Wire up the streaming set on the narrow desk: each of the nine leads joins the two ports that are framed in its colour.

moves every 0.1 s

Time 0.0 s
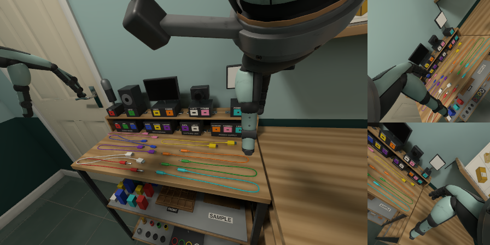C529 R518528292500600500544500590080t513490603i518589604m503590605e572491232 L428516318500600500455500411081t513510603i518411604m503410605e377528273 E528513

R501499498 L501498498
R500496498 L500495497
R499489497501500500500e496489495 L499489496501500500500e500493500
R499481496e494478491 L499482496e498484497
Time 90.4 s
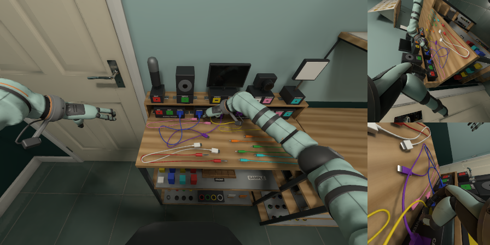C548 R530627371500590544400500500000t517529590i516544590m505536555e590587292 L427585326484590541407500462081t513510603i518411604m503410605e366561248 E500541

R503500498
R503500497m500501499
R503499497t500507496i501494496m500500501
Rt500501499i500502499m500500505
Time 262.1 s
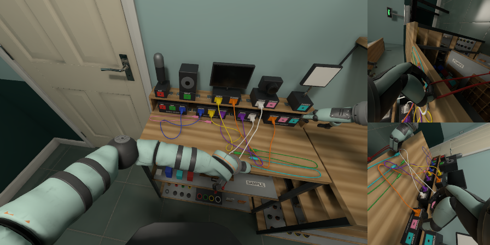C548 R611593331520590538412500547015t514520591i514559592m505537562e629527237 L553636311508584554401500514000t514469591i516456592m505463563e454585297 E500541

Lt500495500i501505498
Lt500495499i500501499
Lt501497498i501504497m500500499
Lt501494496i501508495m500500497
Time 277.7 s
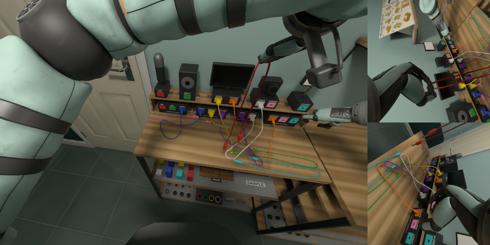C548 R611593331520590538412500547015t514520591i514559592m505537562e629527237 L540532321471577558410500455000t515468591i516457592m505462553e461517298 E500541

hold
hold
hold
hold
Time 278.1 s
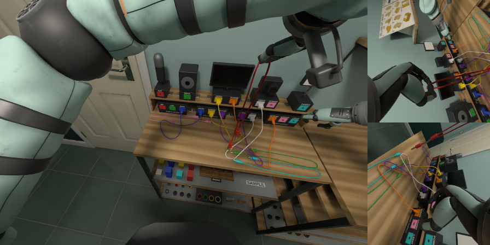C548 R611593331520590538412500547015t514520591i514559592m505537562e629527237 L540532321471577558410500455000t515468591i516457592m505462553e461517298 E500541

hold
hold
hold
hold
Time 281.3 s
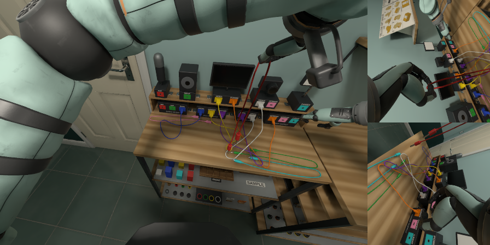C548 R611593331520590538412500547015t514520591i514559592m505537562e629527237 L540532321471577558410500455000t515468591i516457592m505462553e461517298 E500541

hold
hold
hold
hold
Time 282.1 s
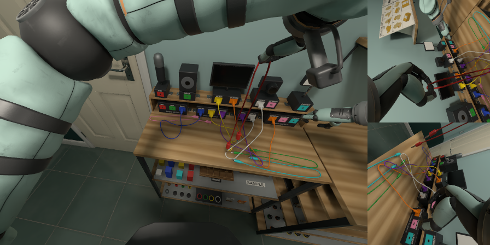C548 R611593331520590538412500547015t514520591i514559592m505537562e629527237 L540532321471577558410500455000t515468591i516457592m505462553e461517298 E500541

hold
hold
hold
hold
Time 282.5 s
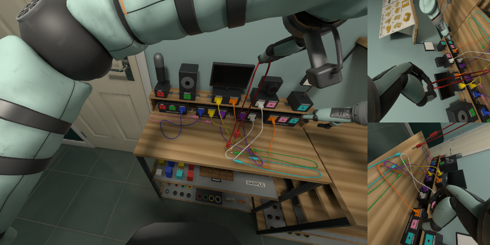C548 R611593331520590538412500547015t514520591i514559592m505537562e629527237 L540532321471577558410500455000t515468591i516457592m505462553e461517298 E500541

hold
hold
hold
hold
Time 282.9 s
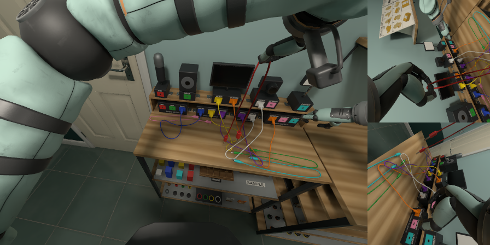C548 R611593331520590538412500547015t514520591i514559592m505537562e629527237 L540532321471577558410500455000t515468591i516457592m505462553e461517298 E500541

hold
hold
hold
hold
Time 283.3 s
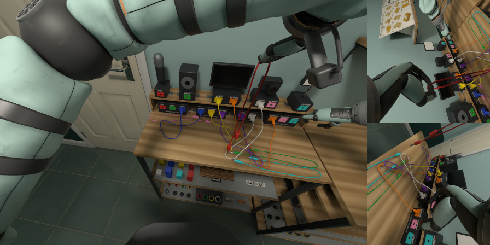C548 R611593331520590538412500547015t514520591i514559592m505537562e629527237 L540532321471577558410500455000t515468591i516457592m505462553e461517298 E500541

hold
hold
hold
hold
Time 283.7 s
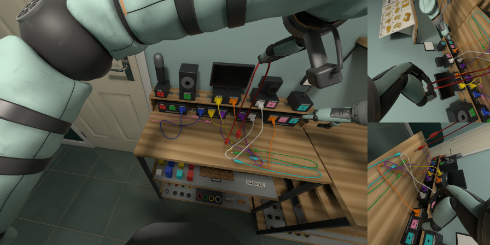C548 R611593331520590538412500547015t514520591i514559592m505537562e629527237 L540532321471577558410500455000t515468591i516457592m505462553e461517298 E500541

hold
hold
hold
L495500501500497500500
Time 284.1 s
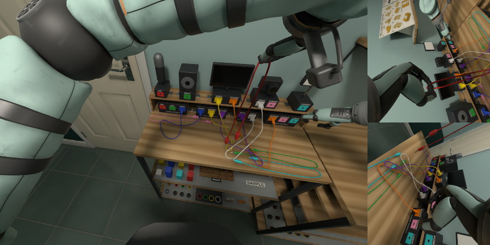C548 R611593331520590538412500547015t514520591i514559592m505537562e629527237 L540532321471577557411500455000t515468591i516457592m505462553e461517298 E500541

L490501503499494500500
L486502506499492499500
L483503508499489499500
L480506510499486499500
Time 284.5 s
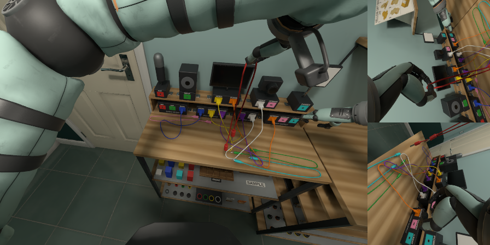C548 R611593331520590538412500547015t514520591i514559592m505537562e629527237 L535534324465578552417500445000t515468591i516457592m505462553e459515298 E500541

L477508512499484499500
L475513513498484499500
L475519512498484499500
L477525510499486499500
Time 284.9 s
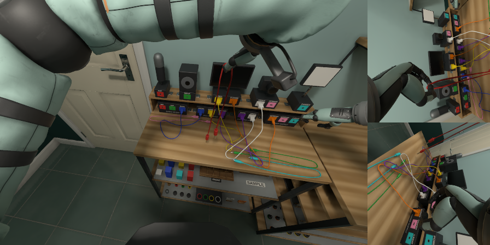C548 R611593331520590538412500547015t514520591i514559592m505537562e629527237 L523542330454580539434499425000t515468591i516457592m505462553e454514299 E500541

L480529508499488499500
L481530506499489498500e493513507
L480530505499490498500
L477529505499492498500
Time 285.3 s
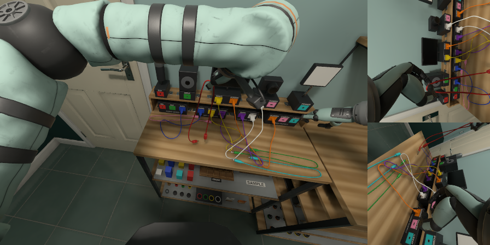C548 R611592331520590538412500547015t514520591i514559592m505537562e629527237 L515556333450581531447500415000t515468591i516457592m505462553e450518301 E500541

L474527505498493498500
L473525504498493498500
L472524504499493498500
L471524504499493498500
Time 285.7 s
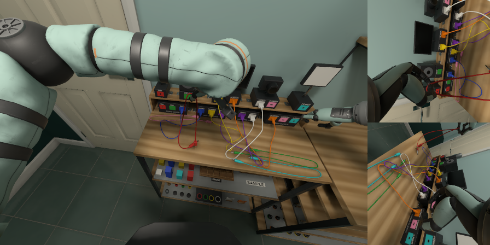C548 R611592331520590538412500547015t514520591i514559592m505537562e629527236 L505566335450583525455500411000t515468591i516457592m505462553e441523303 E500541

L471524504499493498500e478518505
L472524505499493497500e479518504
L472524505499493497500e479515502
L471524504499493498500e479515501
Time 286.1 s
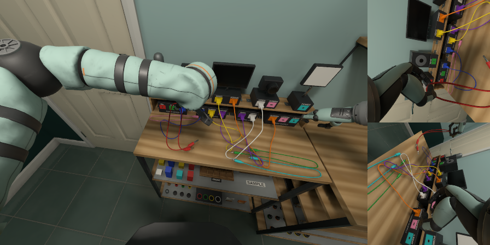C548 R611592331520590538412500547015t514520591i514559592m505537562e629527237 L491579337452586518466500406000t515468591i516457592m505462553e431530305 E500541

R499498499 L471523504499493498500
L472524504499494498500
L472525504499496498500
L471525504499496498500
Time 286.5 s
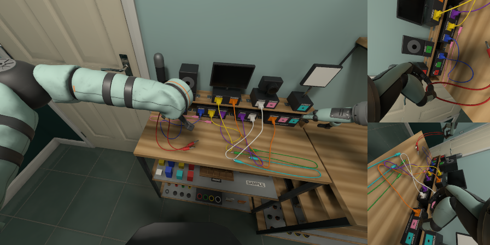C548 R611593331520590538412500547015t514520591i514559592m505537562e629527237 L479591340453588512474499404000t515468591i516457592m505462553e421537304 E500541

L471525503500496499500
L472525503500497499500
L473525503500497498500
L472525504500496498500
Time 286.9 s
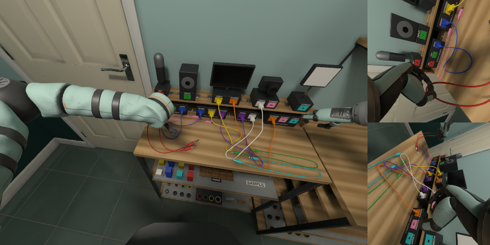C548 R611593331520590538412500547015t514520591i514559592m505537562e629527237 L467603341455589510479500402000t515468591i516457592m505462553e411545302 E500541

L471525504500496498500
L472525503500497498500
L473525503499497499500
L473525503500497499500
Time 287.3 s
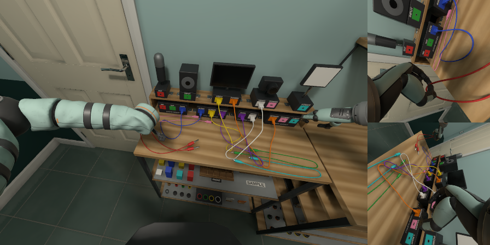C548 R612593331520590538412500547015t514520591i514559592m505537562e629527237 L455615343456590506484499401000t515468591i516457592m505462553e402552297 E500541

L473526503
L475525503
L477523502
L480521502500500500500
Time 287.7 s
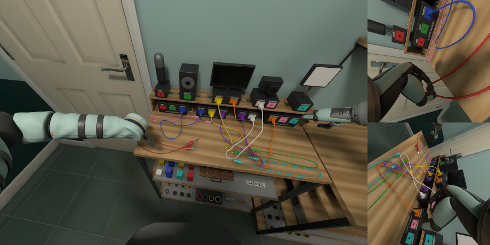C548 R612593331520590538412500547015t514520591i514559592m505537562e629527237 L445626345457590506485500401000t515468591i516457592m505462553e396558293 E500541

L482519501
L484517501
L486515501
L488512501
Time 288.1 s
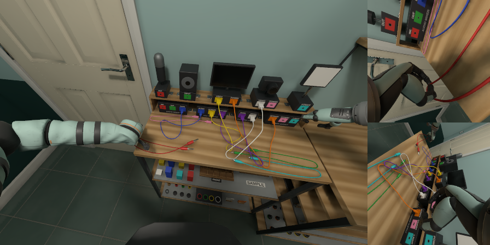C548 R612593331520590538412500547015t514520591i514559592m505537562e629527237 L438634346457590506485499401000t515468591i516457592m505462553e393562290 E500541

L490509500
L492507500
L494505500
hold
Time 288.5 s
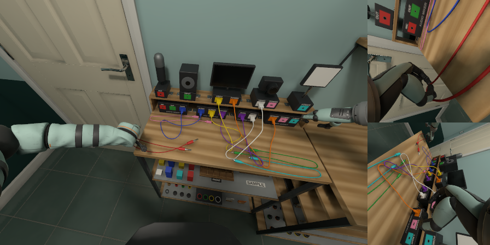C548 R612593331520590538412500547015t514520591i514559592m505537562e629527237 L436637346457590506485499401000t515468591i516457592m505462553e391563289 E500541

L499499499
L499499499
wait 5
L500498499
hold
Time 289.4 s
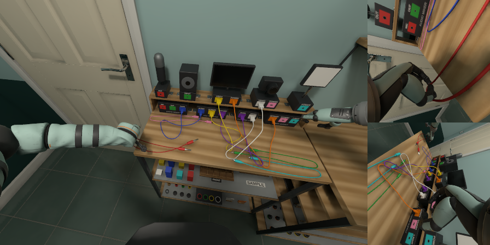C548 R612593331520590538412500547015t514520591i514559592m505537562e629527237 L436637346457590506485500401000t515468591i516457592m505462553e391563288 E500541

L500499500
hold
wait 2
Lt501496497i501504497m500501502
Lt500503499i499494499m500500505
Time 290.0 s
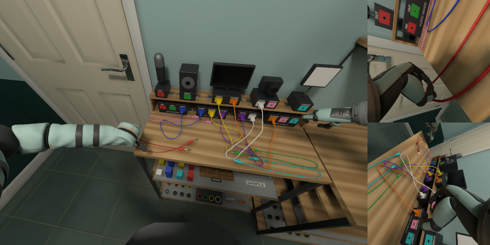C548 R612593331520590538412500547015t514520591i514559592m505537562e629527237 L436637346457590506485500401000t515468591i516457592m505462553e391563289 E500541

Lt499508500i498488500m500502507
Lt499509501i498487500m500501507
hold
Lt500505500i500497500
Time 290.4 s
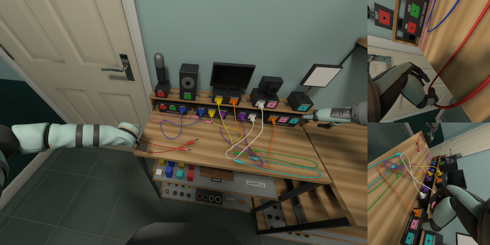C548 R612593331520590538412500547015t514520591i514559592m505537562e629527237 L436637346457590506485500401008t514475591i515446592m505464561e391563289 E500541

hold
L500497499
L500490499
L502481501
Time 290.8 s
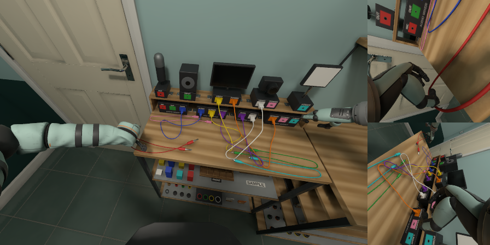C548 R612593331520590538412500547015t514520591i514559592m505537562e629527237 L436636346457590506485500401012t514479590i515444592m505464562e391563288 E500541

L506474508500502500500
L511473516500505500500t500499500
L517482528500511500500e513490512
L522493537500516500500e519496515
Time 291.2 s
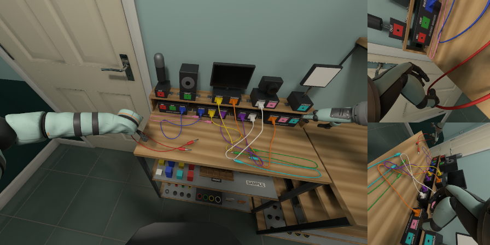C548 R612592331520590538412500547015t514520591i514559592m505537562e629527237 L441626354457590510476499403012t514478590i515444592m505464562e394557292 E500541

L523499538500517500500t500499500
L520500534500516500500
L516500527501514499500
L513500521501511499500
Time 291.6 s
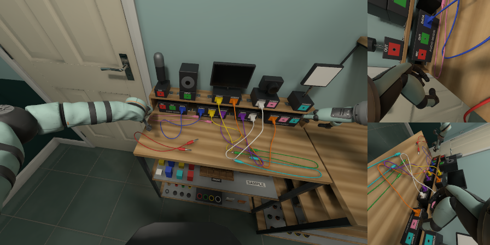C548 R612592331520590538412500547015t514520591i514559592m505537562e629527236 L449626368460590518456499410011t514477590i515444592m505464562e402558296 E500541

L509500516501508500500
L506500511501506500500
L503499505
hold
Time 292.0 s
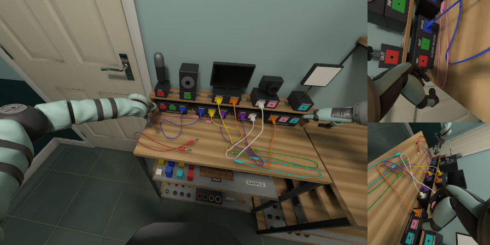C548 R612592331520590538412500547015t514520591i514559592m505537562e629527236 L453627375462590523447499415011t514477590i515444592m505464562e406559299 E500541

hold
L499499499
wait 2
L497507500
L495516500500501499500t500499500
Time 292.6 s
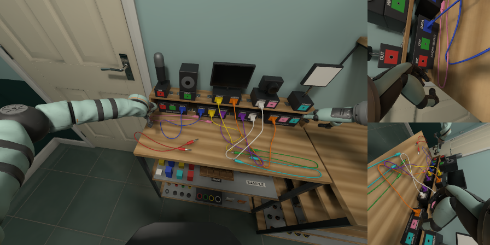C548 R612592331520590538412500547015t514520591i514559592m505537562e629527236 L453628375463590523447500415011t514477590i515444592m505464562e406560299 E500541

L495519500
L496517500
L498513499
L499508499
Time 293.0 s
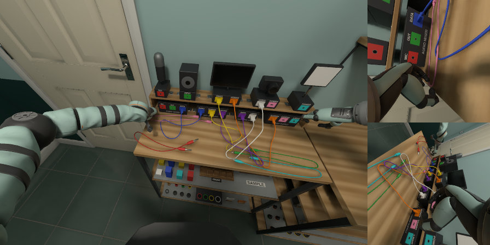C548 R612592331520590538412500547015t514520591i514559592m505537562e629527236 L452636376464590523446500416010t514477590i515444592m505464562e407565298 E500541

L500503499
hold
hold
Lt501498500i500502500
Lt500496500i500504500
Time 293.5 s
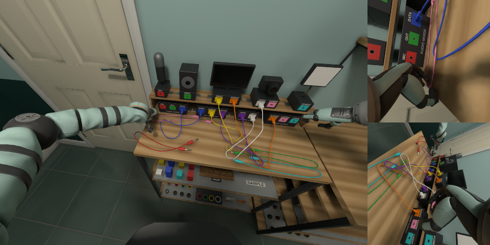C548 R612592331520590538412500547015t514520591i514559592m505537562e629527237 L452637376464590524446500416009t514476590i515445591m505464562e407566298 E500541

hold
Li500504500
Lt500498500i500504501
Lt501498500i501504501
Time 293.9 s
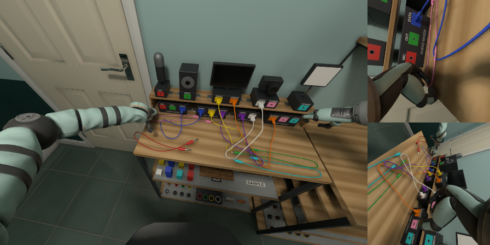C548 R612592331520590538412500547015t514520591i514559592m505537562e629527237 L452637376464590524446500416003t514472590i515449591m505464562e407566298 E500541

Lt500503500i500504501
Lt500504500i500505500
Li500505500
Li500505500
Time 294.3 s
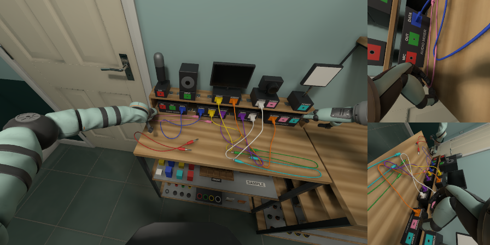C548 R612592331520590538412500547015t514520591i514559592m505537562e629527237 L452637376464590524446500416004t514475590i516454591m505464562e407566298 E500541

Li500504500
Lt500498500i500501500
Lt501494498i501503498m500500498
Lt501491497i501505497m500500497
Lt501492497i501506497
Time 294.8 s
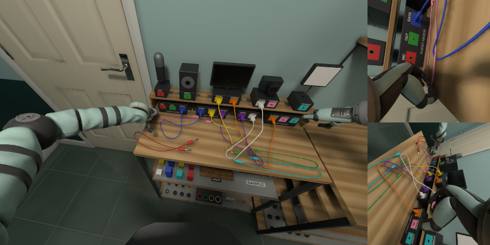C548 R612592331520590538412500547015t514520591i514559592m505537562e629527237 L452637376464590524446500416000t515471589i517458589m506464560e407566298 E500541

Lt501494498m500500497
Lt501494498i501505498m500500497
hold
Lt501493498i501506498m500500497
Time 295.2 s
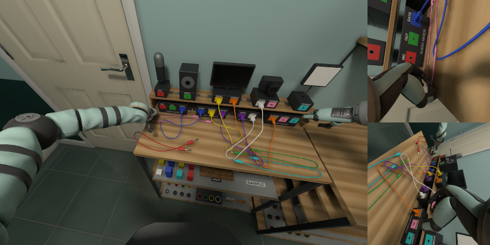C548 R612592331520590538412500547015t514520591i514559592m505537562e629527237 L452637376464590524446500416000t515470589i517458590m506464557e407566298 E500541

Li501506497
Lt501493497m500500498
Lt501492497i501507497m500499498
L498500499
L497500499
L493498499i501507496m500499499
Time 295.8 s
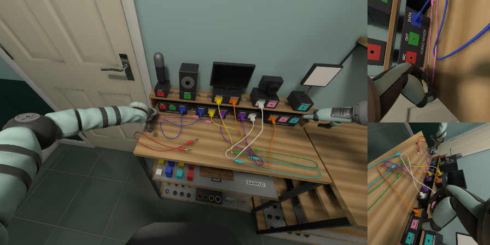C548 R612592331520590538412500547015t514520591i514559592m505537562e629527237 L452637376464590524446500416000t515470590i517459591m506463553e407566298 E500541

L488496499t501491496
L484492498500499500500i501508495e492491498
L481488498t501493497i501506497
L477484498500500500500t500496498i500504498
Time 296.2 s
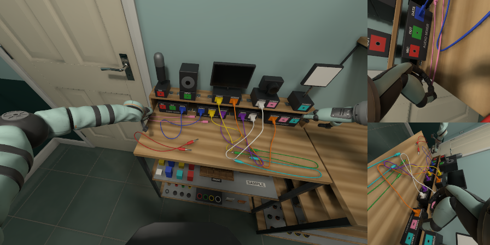C548 R612592331520590538412500547015t514520591i514559592m505537562e629527236 L447635375463590523447500415000t515470591i517459591m506462553e403562296 E500541

L474481497500501500500m500500501
L473478497500502500500t501495498
L475477498500502500500m500501502
L478475498500502500500
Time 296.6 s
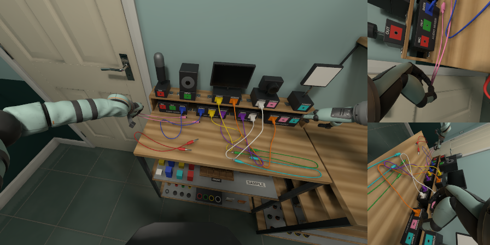C548 R612592331520590538412500547015t514520591i514559592m505537562e629527236 L435625375464590524445500417000t514470591i516459591m506462554e395555292 E500541

L480472497500502500500
L483470496500502501500
L487470496500503501500
L490472496501503501500
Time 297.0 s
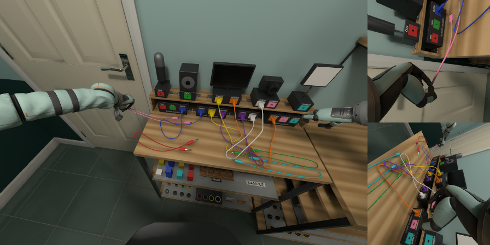C548 R612592331520590538412500547015t514520591i514559592m505537562e629527237 L428613374464590526441500419000t514470591i516459592m506463554e389547288 E500541

L492475497501502501500e495484494
L494478498500502501500
L495482497500502501500
L496486497
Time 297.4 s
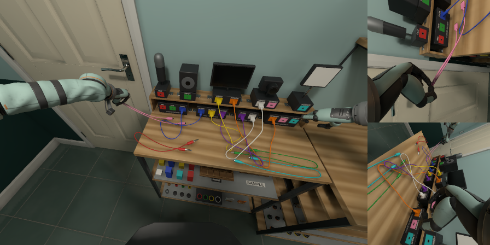C548 R612593331520590538412500547015t514520591i514559592m505537562e629527237 L425604373463589528439500421000t514470591i516459592m506463555e386541285 E500541

L497489498500501500500
hold
L499497499
hold
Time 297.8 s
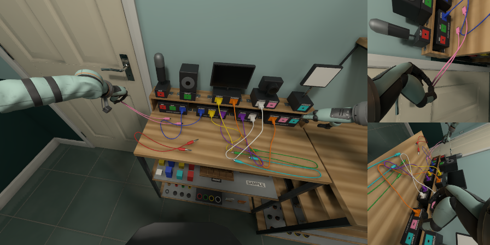C548 R612593331520590538412500547015t514520591i514559592m505537562e629527237 L424602373464589528438500422000t514470591i516459592m506463555e386540284 E500541

hold
hold
L499493498501501500500
L499486497
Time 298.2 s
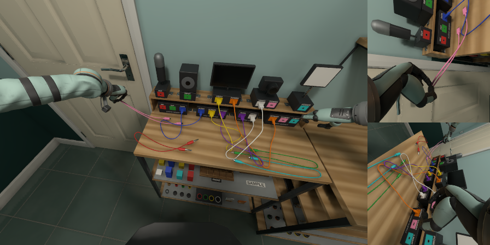C548 R612593331520590538412500547015t514520591i514559592m505537562e629527237 L424600372464588529437500422000t514470591i516459592m506463555e385540284 E500541

L498480496501502501500
L498475495501502501500
L498472495501502500500
L498469495501503501500
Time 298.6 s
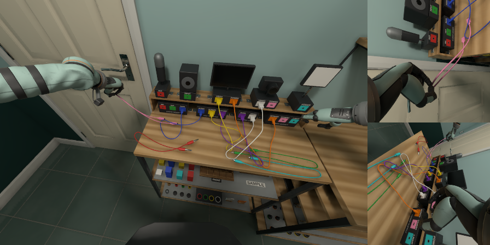C548 R612593331520590538412500547015t514520591i514559592m505537562e629527237 L423589371464588532435501424000t514470591i516459592m506463555e384535281 E500541

L498468495501503501500
L499468494501503501500
L501468494501504501500
L502468494501504501500
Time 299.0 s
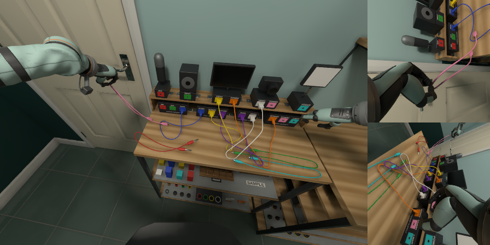C548 R612593331520590538412500547015t514520591i514559592m505537562e629527237 L424577369464587535431501427000t514470591i516459592m506463555e382530277 E500541

L504469493501504501500e500487494
L504470492502505501500e500487494
L505469491502505502500
L507469491502505502500
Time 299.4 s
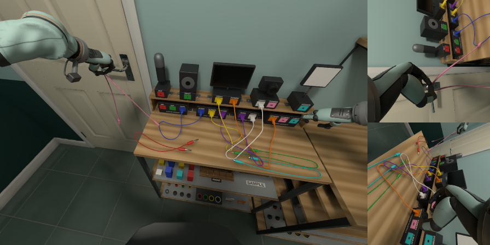C548 R612593331520590538412500547015t514520591i514559592m505537562e629527237 L426563366465584540426501433000t514470591i516459592m506463555e382524274 E500541

L507471491501505501500
L508470491502505501500
L509470491502505502500
L509471490502505502500
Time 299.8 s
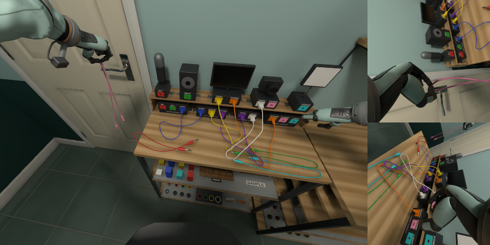C548 R612593331520590538412500547015t514520591i514559592m505537562e629527237 L430550363466582545421501439000t514470591i516459592m506463555e382521272 E500541

L510472489502505501500
L512473488501505501500
L513473487501505501500
L513474487501505501500
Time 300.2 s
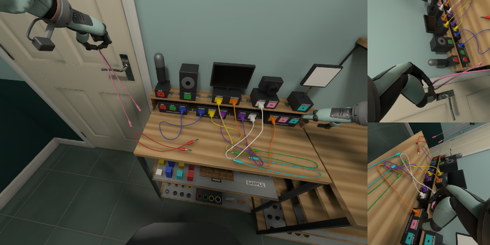C548 R612593331520590538412500547015t514520591i514559592m505537562e629527237 L435540359468581549417500444000t514470591i516459592m506463555e383517271 E500541

L513475487501505500500
L514476487501505500500
L512478487501505501500
L511480489501504501500
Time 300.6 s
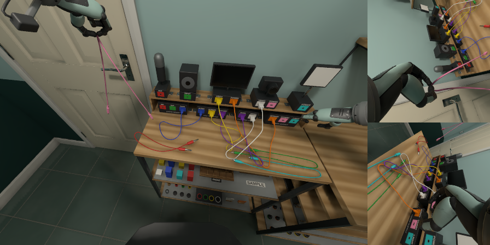C548 R612593331520590538412500547015t514520591i514559592m505537562e629527237 L442529353471580553412500452000t514470591i516459592m506463555e384514270 E500541

L509483491501503500500
L507486492501503500500
L505489493e503494498
L503491495501502500500
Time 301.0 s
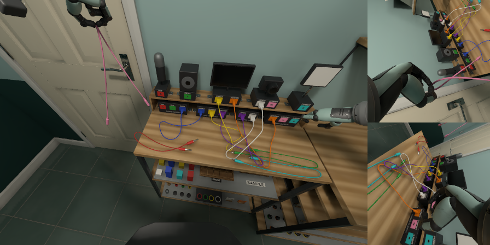C548 R612592331520590538412500547015t514520591i514559592m505537562e629527237 L445523350472579555411500455000t514470591i516459592m506463555e385511270 E500541

L501495497
L500497498
hold
hold
